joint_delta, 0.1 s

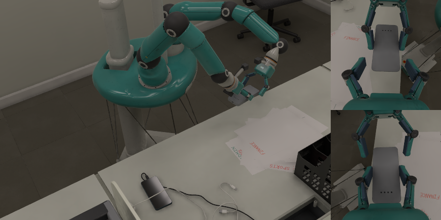R joints 16 27 127 72 19 40, 484 -184 139, 40 51 -76, 78 -62 0, 66. L joints -19 77 48 27 78 64, 512 -149 134, -46 -58 -67, -78 62 -1, 96. Torso joints 541. Camera 581 -1623 1276, -24 72 -65, 97 25 -8

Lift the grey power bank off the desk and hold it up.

R500499501500500500488 L500498502500500500460
